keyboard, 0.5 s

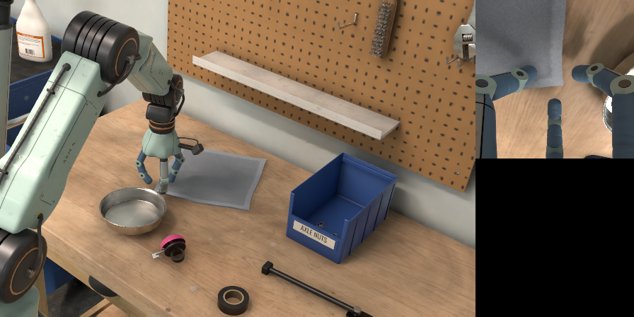R -116 875 1255, 0 100 -1, -73 -1 -69, 45, tips 0 -31 146, 26 15 146, -26 15 146. Camera 1786, 4 53 84, 100 -8 0

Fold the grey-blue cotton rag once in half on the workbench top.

> a6 f10 w2
